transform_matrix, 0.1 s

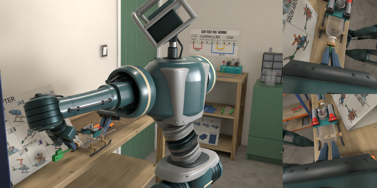R 379 48 914, -18 68 -71, 96 27 1, 12. L 319 263 918, 15 -56 -82, -96 -27 1, 6. Base. Camera -645 951 1423, 64 -73 -24, -75 -66 2
right matrix: -0.193 0.964 -0.182 0.379 0.685 0.265 0.679 0.048 0.702 0.007 -0.712 0.914; gripper: 0.012
left matrix: 0.220 -0.964 0.149 0.319 -0.785 -0.266 -0.560 0.263 0.579 0.006 -0.815 0.918; gripper: 0.006
base: 0.000 0.000 0.000

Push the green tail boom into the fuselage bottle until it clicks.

right matrix: -0.193 0.964 -0.182 0.378 0.684 0.266 0.680 0.052 0.704 0.007 -0.710 0.913
left matrix: 0.219 -0.964 0.149 0.320 -0.784 -0.265 -0.561 0.259 0.581 0.006 -0.814 0.917; gripper: 0.000
